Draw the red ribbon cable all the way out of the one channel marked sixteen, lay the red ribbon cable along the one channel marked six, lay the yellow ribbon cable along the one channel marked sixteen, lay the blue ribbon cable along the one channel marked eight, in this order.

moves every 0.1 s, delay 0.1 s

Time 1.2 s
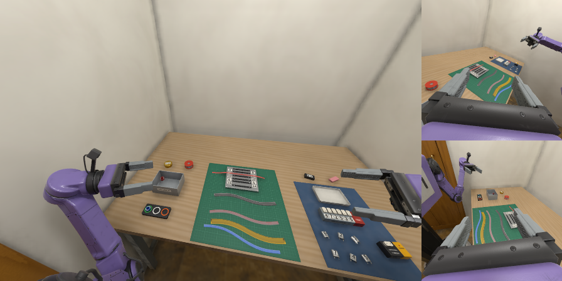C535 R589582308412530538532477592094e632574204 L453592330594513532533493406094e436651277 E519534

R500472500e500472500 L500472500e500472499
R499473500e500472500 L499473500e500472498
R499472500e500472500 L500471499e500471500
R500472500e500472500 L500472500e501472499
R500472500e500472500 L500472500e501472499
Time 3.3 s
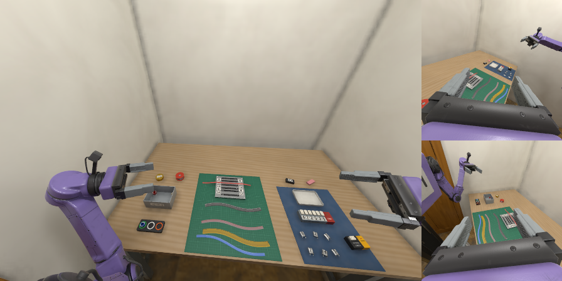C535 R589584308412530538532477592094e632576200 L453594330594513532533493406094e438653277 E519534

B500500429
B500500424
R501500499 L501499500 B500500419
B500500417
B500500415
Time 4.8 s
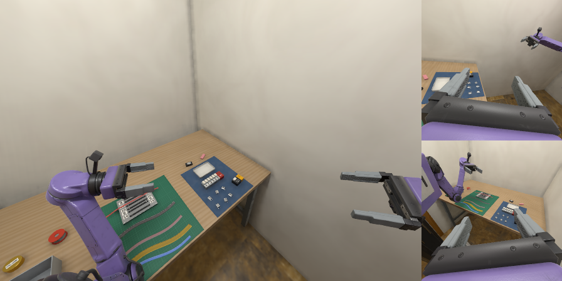C535 R589584307412530538532477592094e632576202 L453594330594513532533493406094e437653276 E519534

L498500499 B500500487
R498500501 B501500498
B502500509
B505500520
L499501501 B507500530
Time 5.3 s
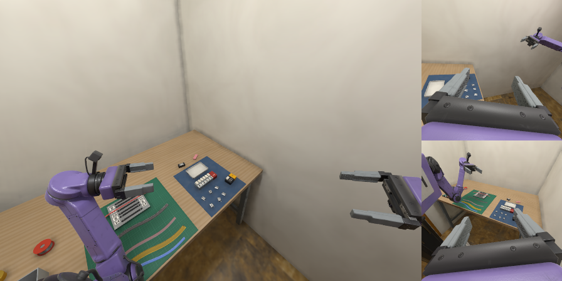C535 R589584308412530538532477592094e632576205 L453594330594513532533493406094e436653275 E519534

R499500502 B510500539
L498501501 B513501548
R499500502 B515501557
B517501564
B518501569
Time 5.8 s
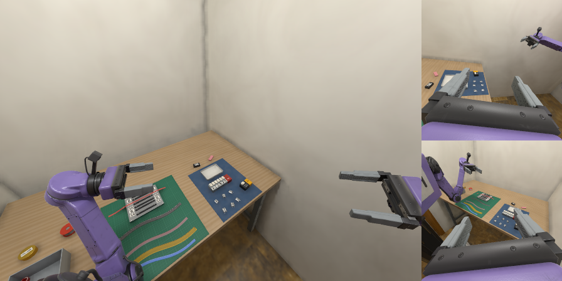C535 R588584308412530538532477592094e633575208 L453594330594513532533493406094e435653275 E519534

L499500500 B520501575
B521502580
R499500501 B522502583
B523502584
L499500500 B523502584
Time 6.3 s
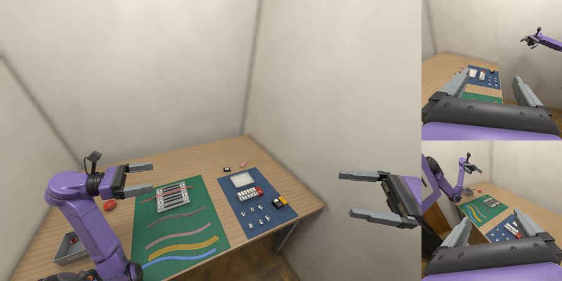C535 R588584308412530538532477592094e633575209 L452594330594513532533493406094e435653274 E519534

B522502585
B522502583
B521502579
B520502575
B519501570
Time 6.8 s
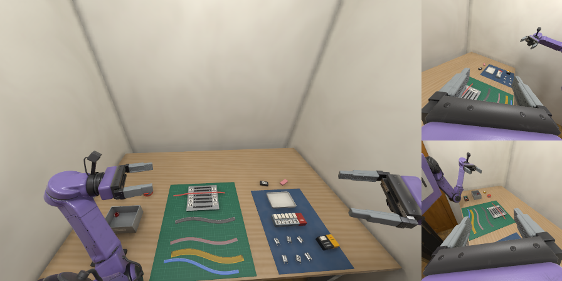C535 R588584308412530538532477592094e633575208 L452594330594513532533493406094e435653274 E519534

B517501563
B515501556
R500499498 B513501549
B511501540
L501500500 B508501530
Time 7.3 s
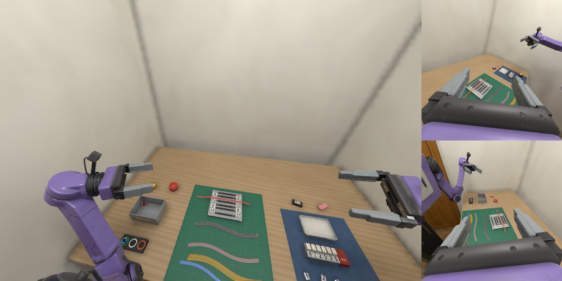C535 R588584308412530538532477592094e633575206 L452594330594513532533493406094e436653275 E519534

R501500498 B505501521
B502501510
L501499499
L501499499
hold
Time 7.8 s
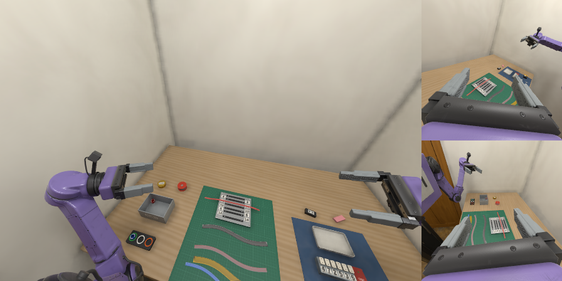C535 R588584308412530538532477592094e632575203 L453594330594513532533493406094e436653275 E519534

hold
hold
hold
hold
B500500500 E498504
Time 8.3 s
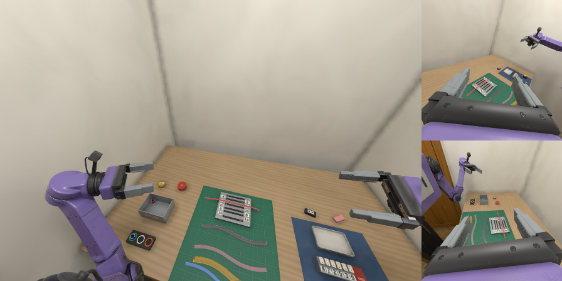C535 R588584308412530538532477592094e632575203 L453594330594513532533493406094e436653275 E519534

E487524
E470554
E454582
E448593
E455581
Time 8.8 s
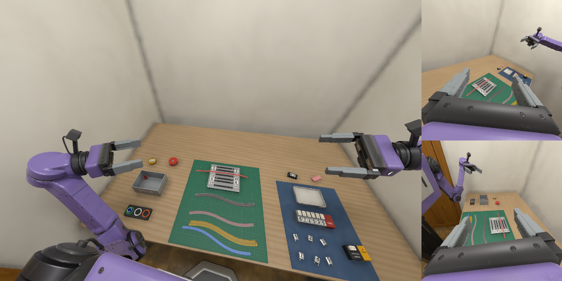C550 R576578321408530525518477596094e634570225 L438588324588513546547493412094e430647267 E511550

hold
hold
hold
hold
hold
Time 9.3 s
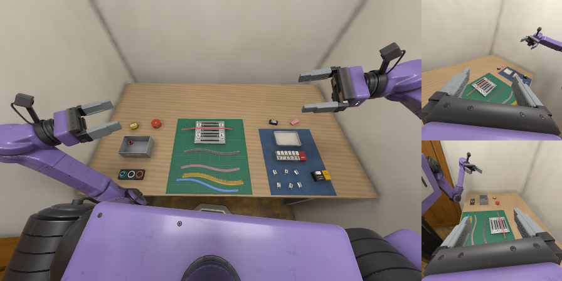C560 R566575330406530516509477597094e634566240 L430585319583513554555493417094e427644262 E505560

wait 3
Le506499507
Le511498513
Le515497517
R497505502500500499460 L495498500501498497460
R493513506499500498460 L486495499504495493460
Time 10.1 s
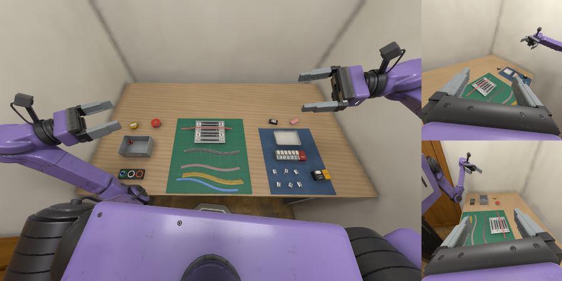C560 R566575330406530516509477597094e634566240 L429585319583513554556493417083e430643266 E505560

R486525512498500496460 L474493497508490487460
R479536517497500494465 L464494495511485480476
R474545522496500492500 L455496493514482474500
R471552525496500491500 L449496491516479471500
R470557527495500490500 L446498490517478469500
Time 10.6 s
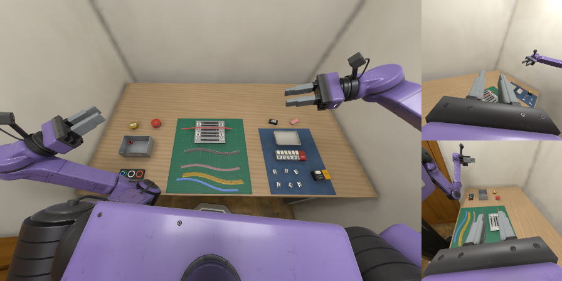C560 R559589337408538514507480598030e632561249 L416582317571483569568488428030e443642272 E505560

R469559528495500490500e483495546 L446500488517477468500
R469560527495500490500e481503548 L448504487518477467500
R469560527496500490500e480511546 L450508486518477466500e538460544
R469561527496500490500e478517546 L452511487518477466500e533450550
R470561527496500490500e475519545 L454514491518477466500e526440553
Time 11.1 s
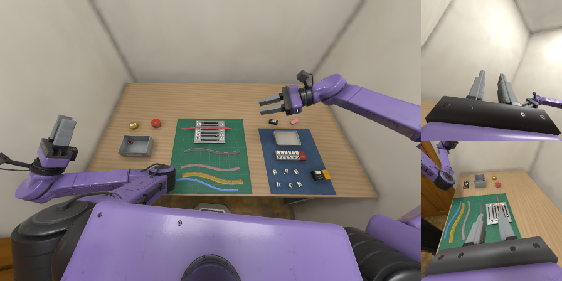C560 R547612347414550510503486599030e624562267 L395584312530443576579470446030e459629287 E505560

R470561527495500490500e473523544 L459517496518478465500e522433551
R470561526495501490500 L465520501518479465500e521429544
R471562525496501490500 L474523505517480464500e520423538
R472562524496501490500 L484524507517480464500e515412534
R473563524496500490500 L494526509516480464500e506402530
